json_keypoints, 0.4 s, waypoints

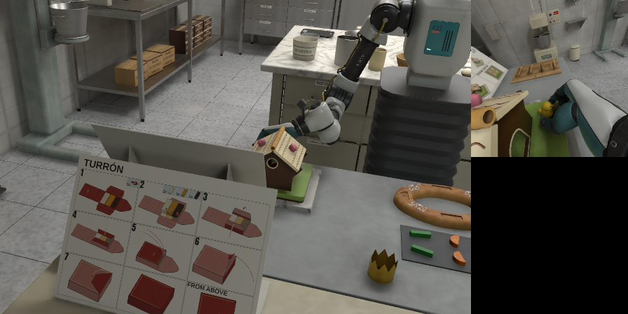R 425 -484 52, 69 -27 -67, -36 -93 0, 14, tips 15 25 124, 15 64 126, 7 45 63, -10 42 56, -22 42 51. Base. Camera 1727 -213 730, -86 -23 -46, -29 96 5
{"arm": {"points": [341.8, -452.2, 133.0, 431.1, -468.2, 52.5, 418.5, -500.3, 52.4], "thumb": [15.4, 25.0, 124.2], "index": [15.1, 63.9, 126.3], "middle": [6.9, 45.0, 62.8], "ring": [-10.4, 42.2, 56.2], "little": [-22.0, 41.9, 50.9]}, "base": [0.0, 0.0, 0.000]}

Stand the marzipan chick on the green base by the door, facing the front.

{"arm": {"points": [342.3, -452.6, 131.6, 434.5, -460.4, 50.9, 415.6, -508.7, 50.7], "thumb": [15.4, 15.3, 124.2], "index": [15.2, 77.1, 125.2], "middle": [6.4, 44.1, 68.5], "ring": [-9.9, 40.0, 60.9], "little": [-22.0, 41.3, 54.5]}, "base": [-0.1, 0.1, 0.000]}
